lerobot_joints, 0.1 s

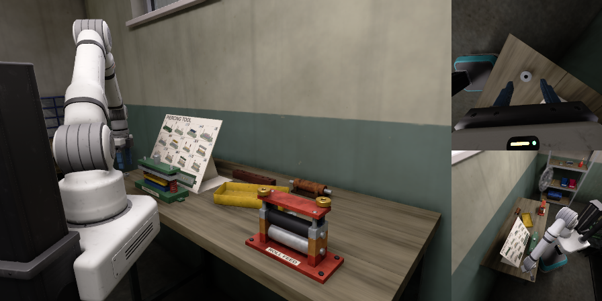R joints -24 40 100 0 40 -68, 564 228 60, 0 -1 -100, 100 4 0, 57. Torso joints 540. Base. Camera -494 -453 402, 95 20 -25, 20 -98 -5
{"j1.pos": -24.5, "j2.pos": 40.0, "j3.pos": 99.8, "j4.pos": -0.3, "j5.pos": 40.4, "j6.pos": -67.8, "grip.pos": 51, "t1.pos": 539.7, "forward.pos": 0.0, "left.pos": 0.0, "turn_left.pos": 0.0}

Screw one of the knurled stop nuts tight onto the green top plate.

{"j1.pos": -24.6, "j2.pos": 40.3, "j3.pos": 99.5, "j4.pos": -0.3, "j5.pos": 40.1, "j6.pos": -67.8, "grip.pos": 51, "t1.pos": 539.7, "forward.pos": -0.1, "left.pos": 0.0, "turn_left.pos": 0.0}
